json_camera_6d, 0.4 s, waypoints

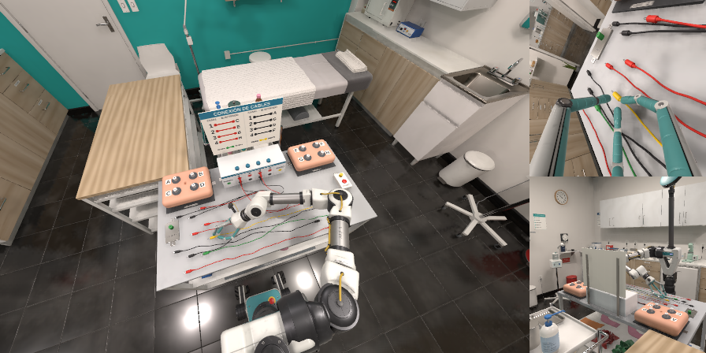R -243 300 921, -73 55 41, 61 25 75, 19, tips 0 -22 199, 11 7 200, -12 7 200. Base. Camera 969, 0 -55 -84
{"arm": {"position": [-0.243, 0.300, 0.921], "rotation": [-0.309, -0.796, 0.521, 0.613, 0.252, 0.749], "gripper": 0.019, "thumb": [0.000, -0.022, 0.199], "index": [0.011, 0.007, 0.200], "middle": [-0.012, 0.007, 0.200]}, "base": [0.000, 0.000, 0.000]}

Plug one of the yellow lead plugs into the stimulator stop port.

{"arm": {"position": [-0.261, 0.314, 0.932], "rotation": [-0.310, -0.795, 0.521, 0.612, 0.253, 0.749], "gripper": 0.020, "thumb": [0.000, -0.022, 0.200], "index": [0.011, 0.007, 0.200], "middle": [-0.012, 0.007, 0.200]}, "base": [0.000, 0.000, 0.000]}
